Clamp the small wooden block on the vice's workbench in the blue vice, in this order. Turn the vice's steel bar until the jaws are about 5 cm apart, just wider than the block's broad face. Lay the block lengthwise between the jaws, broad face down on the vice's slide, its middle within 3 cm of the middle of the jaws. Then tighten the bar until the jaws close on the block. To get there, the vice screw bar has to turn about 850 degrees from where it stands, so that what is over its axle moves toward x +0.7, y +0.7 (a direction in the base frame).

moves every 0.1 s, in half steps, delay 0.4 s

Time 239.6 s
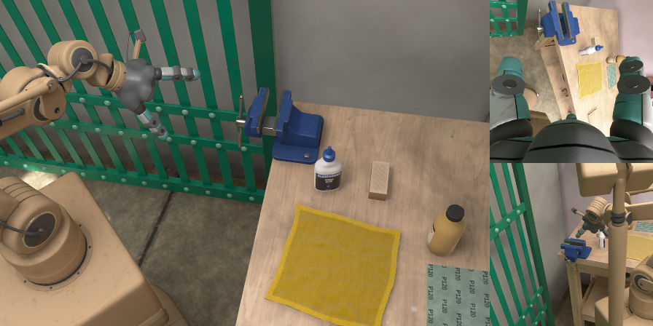C557 R440721437563575519556473422133t500420620i570540620m430540620e348648342

hold
R499506503497498499500
R499516510493494500500
R501528521484490501500
R502542529477484501500
R501552535472480501500
R500554536469480501500
R499554539468480502500
R500554540468478502500
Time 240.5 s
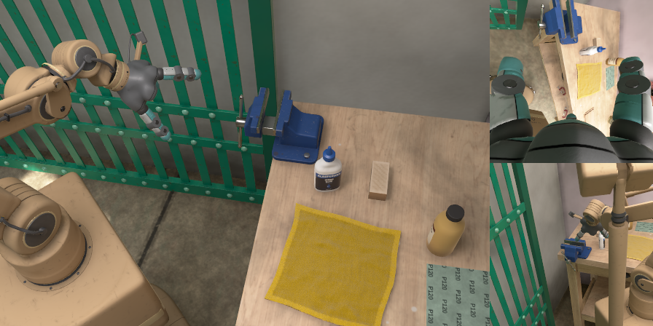C557 R441725439562577516560466428133t500420620i570540620m430540620e352646345

R500552540469478503500
R499550539469480503500
R500548536469480501500
R501546538469478501500
R501546538469478503500
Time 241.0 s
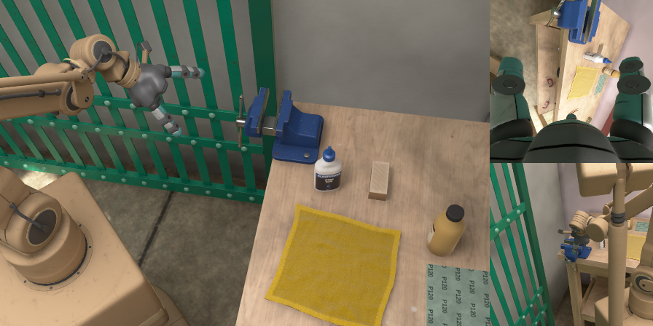C557 R441740450560580505572449453133t500420620i570540620m430540620e367639368

R499546539468480502500
R499546539469480501500
R499544539469480501500
R501546538468480502500
R499548539469478503500
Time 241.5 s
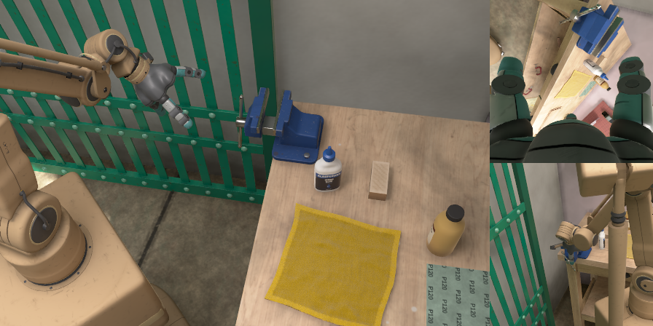C557 R440752459560580495578441481133t500420620i570540620m430540620e378641392

R500550540471478502500
R501552538469480501500
R501556538469480501500
R499562539469478501500
R499568539469478501500
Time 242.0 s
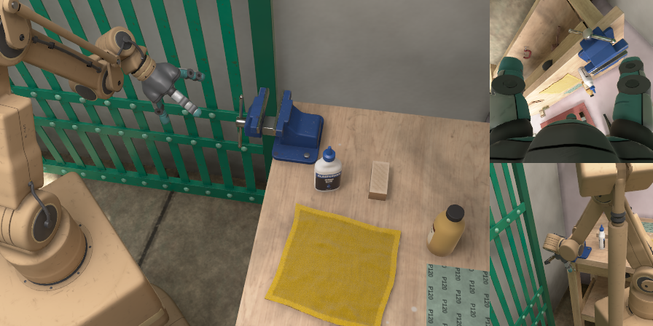C557 R440766470562577483579441518133t500420620i570540620m430540620e385650415

R499574539468480502500
R501578535471482502500
R499578532475482502500
R499562524481486500500
R500540514488492500500
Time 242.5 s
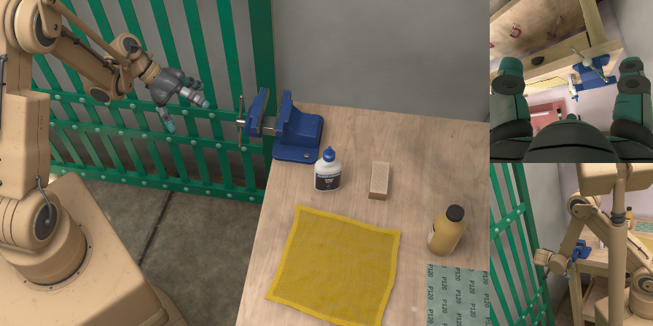C557 R440781479566571475573449546133t500420620i570540620m430540620e388665436

R500520507494496502500
hold
R500500500500500500500
hold
hold
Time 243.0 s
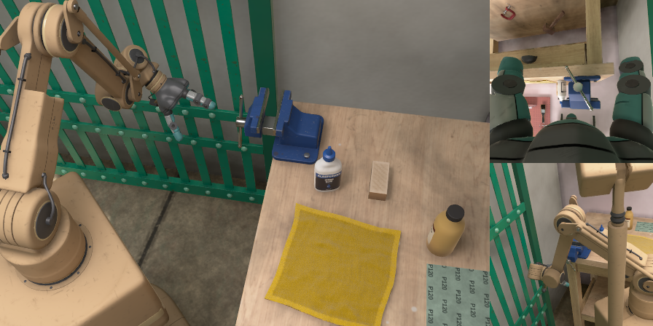C557 R440799487569565470565461565133t500420620i570540620m430540620e390684451

R509500496
R525502491
R548506486
R571510480
R575508480
R566502481
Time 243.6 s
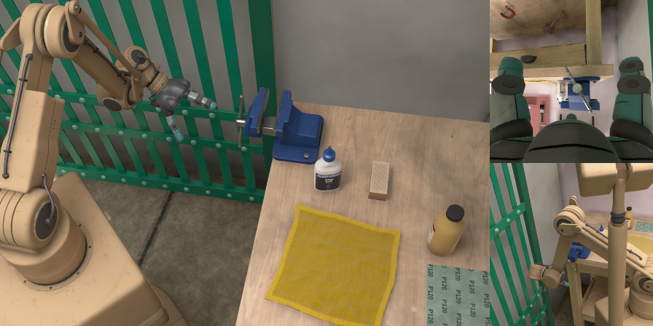C557 R442800487569565469565462566133t500420620i570540620m430540620e390685451

R544498495499496498500
R523498514499490498500
R508506531499486498500
R501516542501482497500
R501520542501484497500
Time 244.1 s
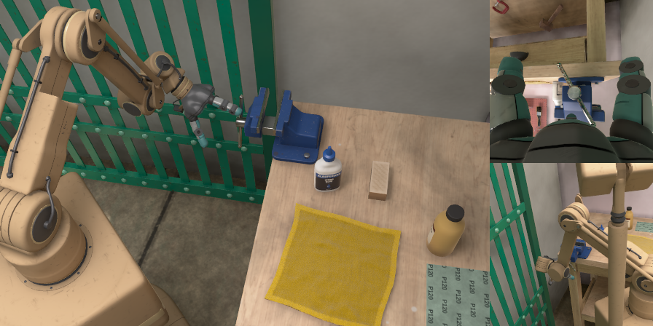C557 R459801482569565469565462566133t500420620i570540620m430540620e400687449

R504522536500488500500
R502516522500492500500
Rm502499501
hold
R499500498
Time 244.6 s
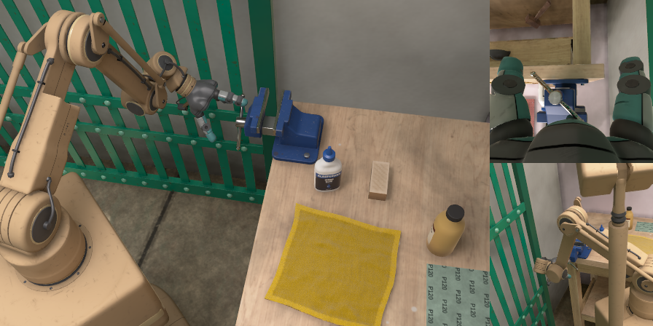C557 R461804490573564477556461573133t500420620i570540620m429541619e401691451

hold
R502512506500498500500
R503530515500496500500
R504554521500498500500m501499501
R504578521498502501500
R500588507499510503500m505497503
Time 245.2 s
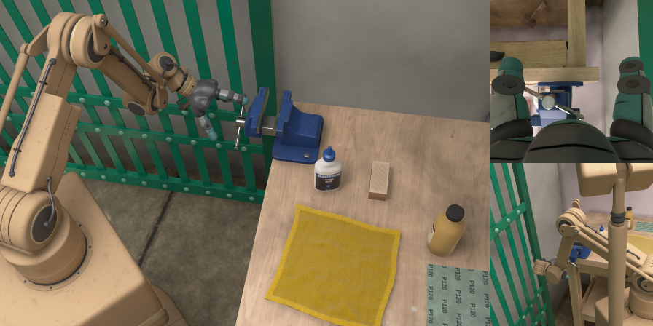C557 R461806493574564480554461575133t500420620i570540620m430540620e401693452

R495584484500518504500m508495505
R493566457500526504500m510494506
R498542435500532504500m510494506
R503512420502532503500m511494506
R506484413503530505500m510494505
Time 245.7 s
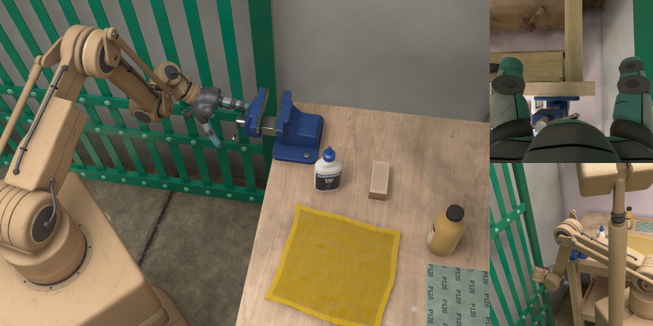C557 R461819497575563479554461575133t500420620i570540620m424544616e402708457

R503454417503526505500
R496432428502520503500
R488416453m497502499
R484404479502500499500m493504497
R486408511502488499500m491505496
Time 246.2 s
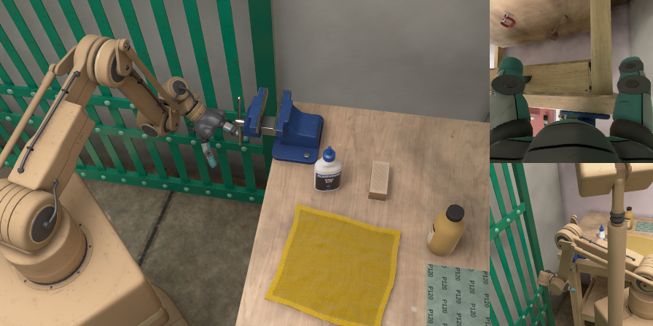C557 R461830483567565463570462560133t500420620i570540620m432539621e406713457

R491420537499478498500m489506495
R498444556499472498500m489507495
R507470569498468497500m489506494
R510500577498468497500m492505495
R506526579498472497500m493504496
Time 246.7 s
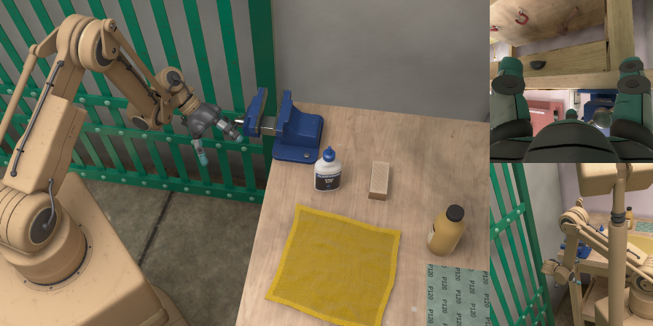C557 R459809472563566459575463554133t500420620i570540620m439535624e405692450

R504552569498478497500
R505572552499484498500m498501498
R505586533500494500500
R501592513498504501500m505497503
R495586489499514503500m507496505
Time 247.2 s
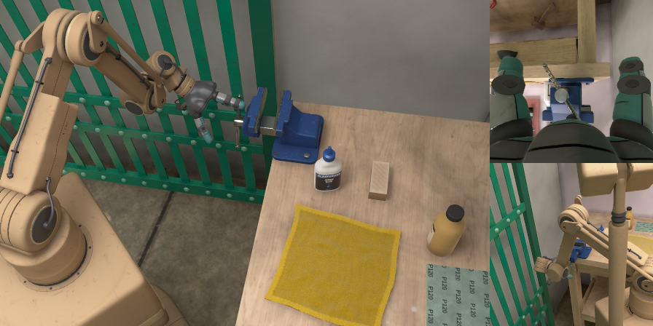C557 R459804490572565476558462572133t500420620i570540620m428542618e400690451

R493572464500524504500m510494507
R497546440500530504500m512493508
R502520422500532504500m514492509
R504490414503532505500m514492508
R503464410505530504500m511493506
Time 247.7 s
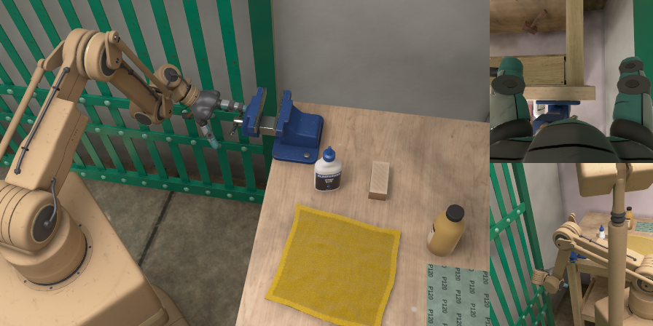C557 R460825496574563477557461573133t500420620i570540620m421546613e401711458

R497438421504522502500m507496503
R491420442503514501500m501499501
R488410470501502502500m496502499
R484406498500492500500m492505497
R487416528501484497500m490506495
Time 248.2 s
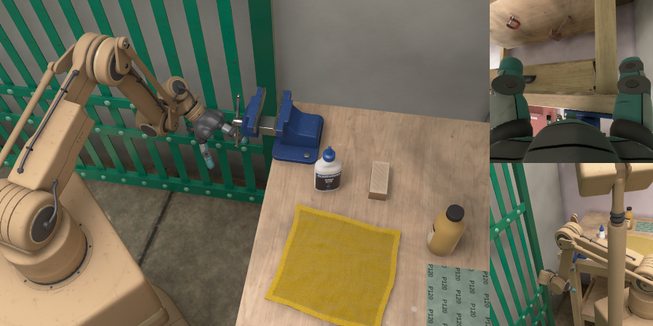C557 R460827478564566459574463556133t500420620i570540620m436537622e406710456

R494432549501476497500m489507494
R504460564499470498500m488507494
R507488574498468497500m489507494
R508518576498470497500m490506494
R507542574498474497500
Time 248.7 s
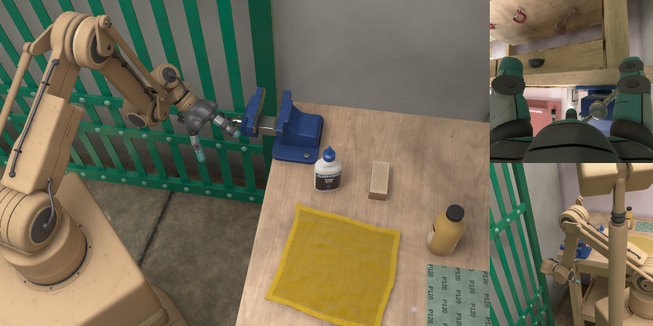C557 R457808473563566460574463555132t500420620i570540620m440534624e403690450

R506566558498482497500
R504584540
R500590519498502501500m503498503
R496590498499510503500m507496505
R496574472500520504500m510494507
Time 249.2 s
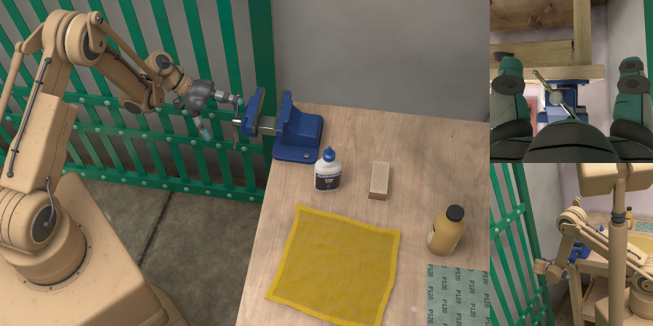C557 R458804490573565477558461572133t500420620i570540620m427542617e399692452

R496550446500528504500m513492509
R499526436500528504500m514492509
R501510440502524503500m514492508
R502502458502516503500m511493506
R501500480m508495504
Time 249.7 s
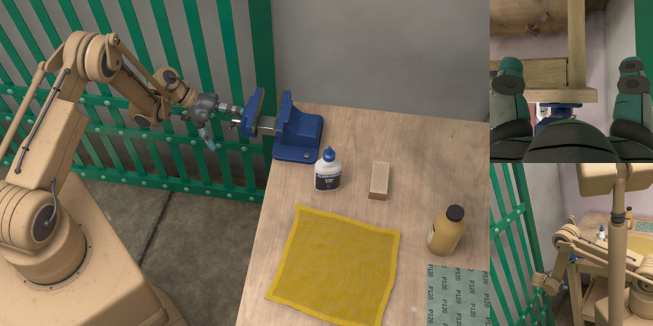C557 R458827495573564475559461571133t500420620i570540620m421546613e401713459

R501498494501504502500m501500501
Rm496503498
Rm494503497
R489500502
R471500507
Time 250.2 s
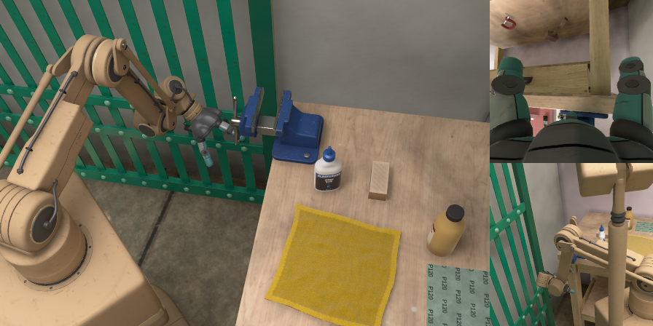C557 R458830484566565463570462560133t500420620i570540620m436537622e404714458

R456490509502502499500
R450476511503504501500
R464448507507510500500
R483414504513516499500
R498394501515522497500
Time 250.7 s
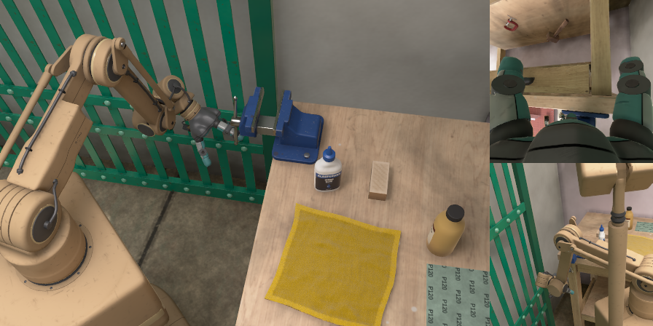C557 R456830484566566463571462559133t500420620i570540620m431540620e402714459

R502388499516522499500
R503386501516522499500
R502386499518522498500
R502386499517522496500
R503386501515522497500
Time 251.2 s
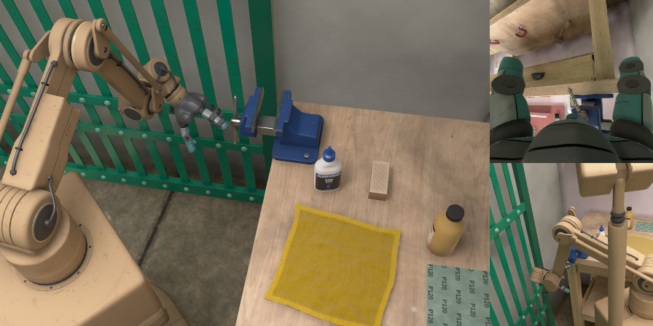C557 R448816486563568462576458550133t500420620i570540620m431540620e397697456

R507388500516522499500
R515388497518524498500
R537400490519526497500
R564418485521528496500
R590446480521526496500
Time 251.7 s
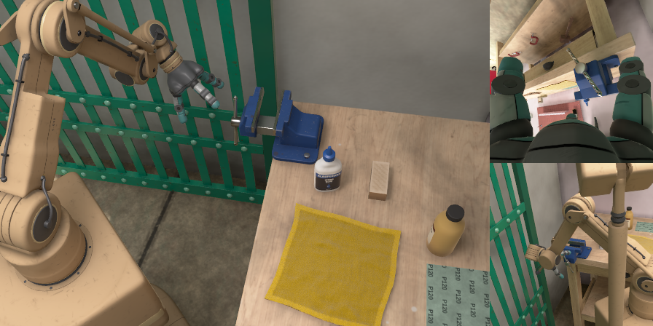C557 R448783487555574460584451524133t500420620i570540620m431540620e395673441

R606472476519524497500
R610488474518522498500
R611494473518522498500
R611498473517522496500
R611498473517522496500
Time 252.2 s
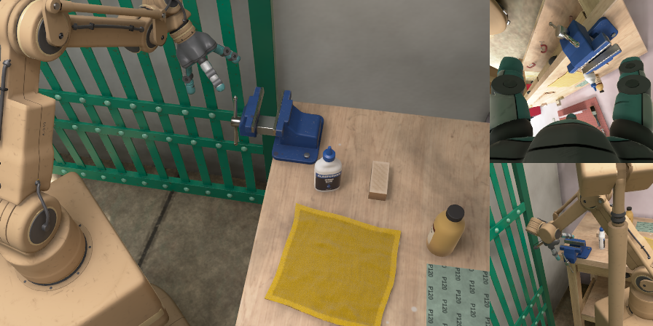C557 R461760484546580462585448494133t500420620i570540620m431540620e397660427

R612498475518520498500
R612498475518520498500
R611498473515520497500
R611498473515522497500
R610496474517522496500
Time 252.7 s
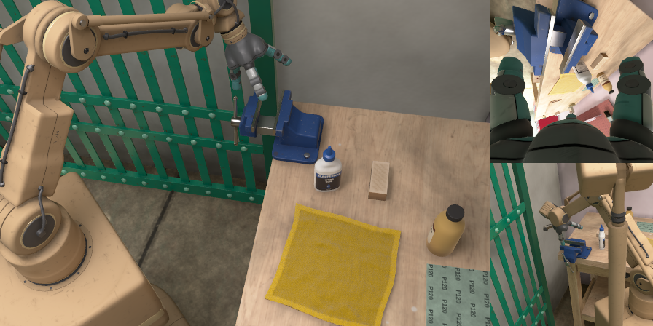C557 R490758478540585466580450468133t500420620i570540620m431540620e410663423

R610496474518522498500
R610500471518520498500
R610506467519522497500
R603518457519524497500
R593530445519524497500
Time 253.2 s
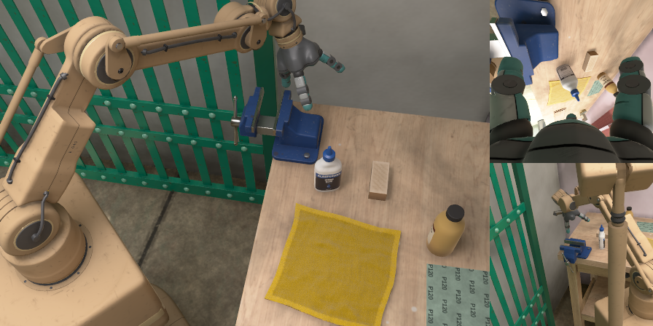C557 R520757471534590472571456445133t500420620i570540620m431540620e424672421

R579544434519524497500
R562554426519524497500
R544562421519524497500
R530568418517524496500
R524568420515522497500
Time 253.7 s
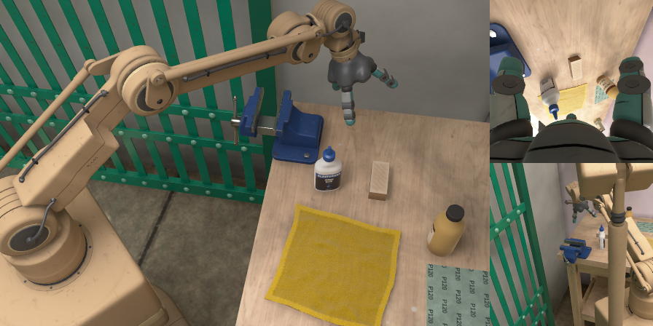C557 R547760461530593481556467424133t500420620i570540620m431540620e440688417

R521564426515518497500
R517550441512514500500
R510532460507510500500
R503516479504506500500
R500506493
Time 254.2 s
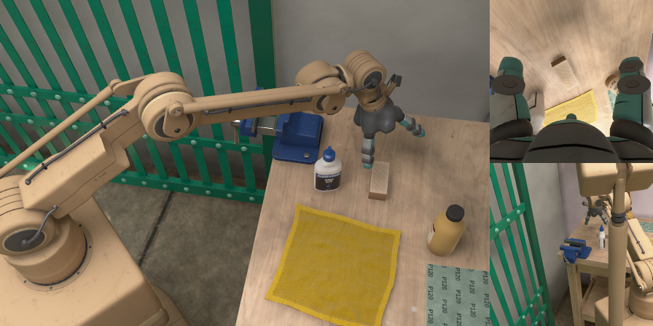C557 R560777441529595490537479409133t500420620i570540620m431540620e448695407

hold
hold
hold
hold
hold
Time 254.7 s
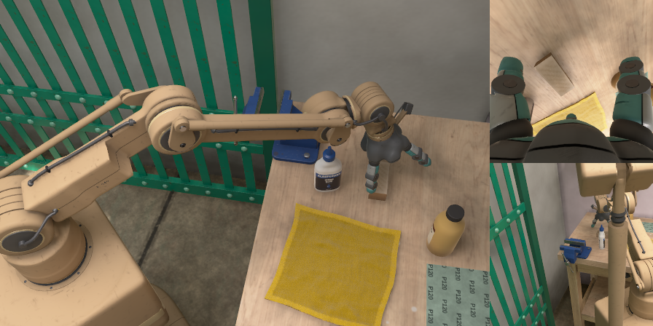C557 R562785431529596494529485405133t500420620i570540620m431540620e451697402

R498498501
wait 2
R499500498
R503514498
R507530496
R511544495
R513548494
R514546496
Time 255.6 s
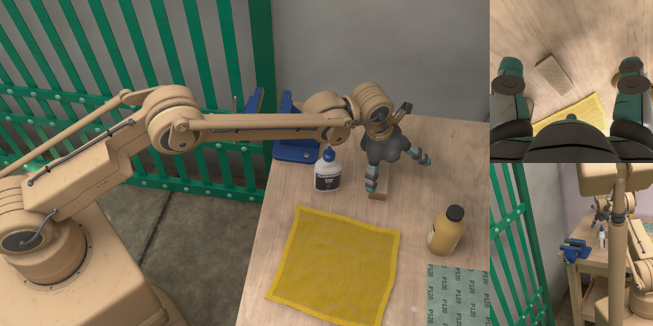C557 R562786431529596494529485405133t500420620i570540620m431540620e451697402

R512540497
R509532496
R507526496
R503514498
hold
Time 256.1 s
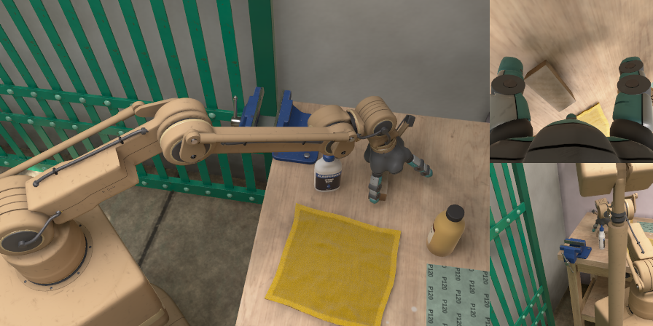C557 R565796430529596494529485405133t500420620i570540620m431540620e454706402

hold
Rt500503500i497498500m503498500
Rt500507500i494497500m506497500
Rt500510500i492495500m508495500
Rt500511499i491495499m509495499
Rt500511499i491495499m509495499
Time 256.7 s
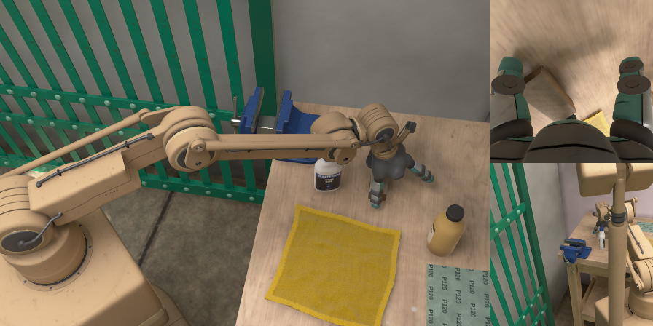C557 R567802430529596494529485405133t500420620i569540620m431540620e456712402

Rt500511500i491495500m509495500
Rt500511500i491495500m509495500
Rt500504501i496497501m505497501
Rt500512500i486492500m518490500
Rt500521499i476486496m529483496
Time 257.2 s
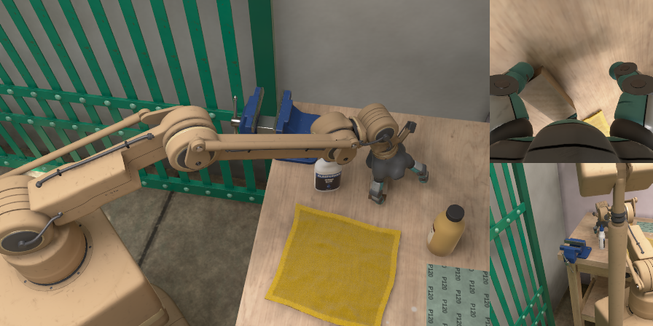C557 R567802430529596494529485405110t500435619i557533620m443533620e456712402

Rt500524497i474485494m532482494
Rt500528495i478487491m535480490
Rt500526496i490494496m532482492
Rt500521497i503502501m527485495
Rt500516499i512507505m522488498
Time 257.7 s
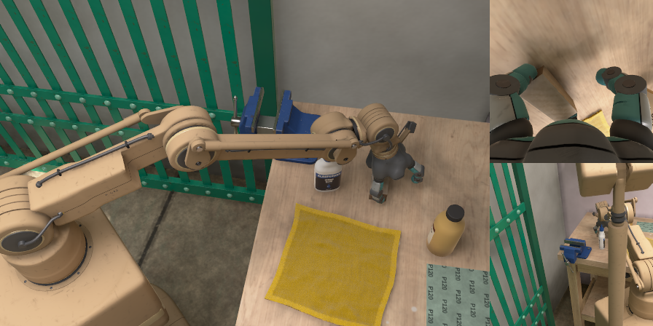C557 R567802430529596494529485405092t500438620i538522619m445532620e456712402

R500490500t500510500i517510506m515492500
R500472500t500508500i516509504m513493500
R497454509t500507500m512494500
R491440523t500510500i504503500m514493500
R487432542t500514500i496498499m520490499
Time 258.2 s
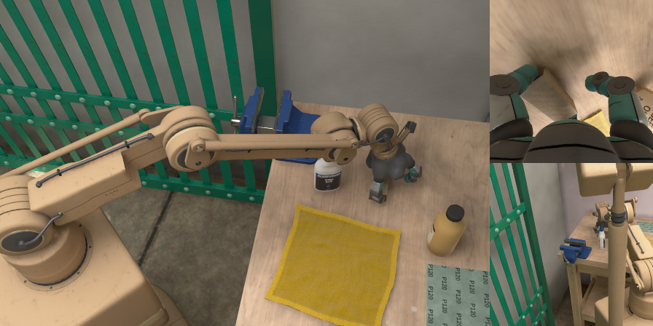C557 R567802430529596494529485405085t500439619i528516616m444532619e456712402

R481426560501500502500t500519499i488493497m527486497
R477424572t500521498i487493496m528485496
R476424573t500519499i492495498m527486497
R467428571t500517499i499500500m524488498
R455436570500500500500t500514500i505503502m521490499
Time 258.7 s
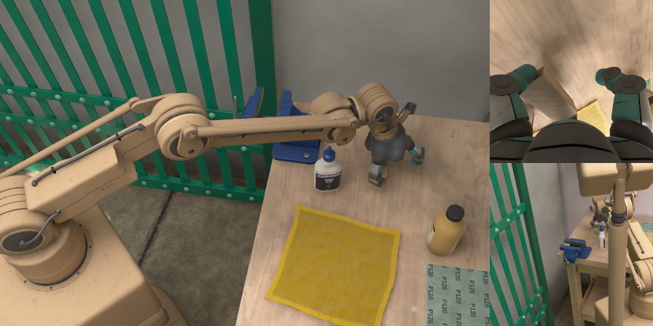C557 R565788436529596494529485405095t500439619i541523620m444532619e453705404

R439448564t500512500i508505502m518491499
R422462556t500511500i509505502m516493500
R407478544501500502500t500511500m516493500
R399490535t500512500i502501500m518492500
R399498528499500503500t500515499i497498499m521490499
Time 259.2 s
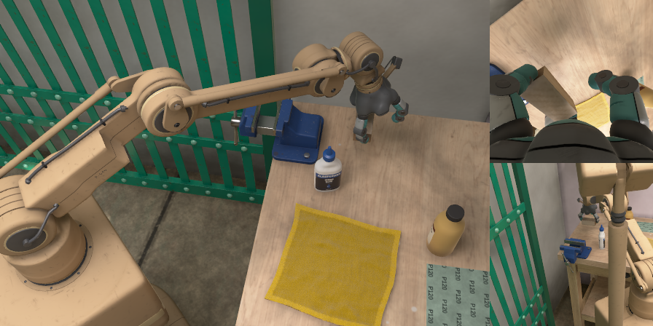C557 R557771454528596494529486405088t500439619i533519618m444532619e446695411

R397500524t500517499i493496498m525488498
R395502525m525488498
R395502525i496498499m524489498
R401506524t500515499i500500501m523490498
R412510522t500514500i503502501m521491499
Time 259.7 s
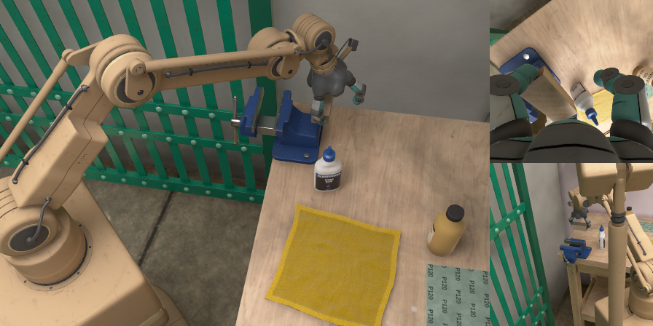C557 R533766465528596494529486405094t500439619i540523619m444532619e433676414

R430512517500502504500t500513500i504502501m520492499
R453510512t500512500i504503501m518493500
R476508506501500502500m518493500
Rt500513499i501501500m519492499
Rt500514499i499499499m521492499
